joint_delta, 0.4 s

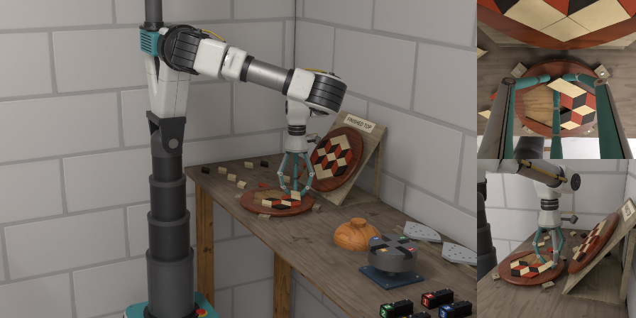R joints 73 45 -100 107 -110 72 5, 411 -130 830, 1 1 -100, -48 -88 -1, 33, tips 0 -23 200, 20 11 200, -20 11 200. Torso joints 443. Base. Camera -618 -1912 1596, 40 87 -30, 91 -42 0

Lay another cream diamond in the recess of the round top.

R500501500500501500499508t500496500i502506499m500503499 B500500500
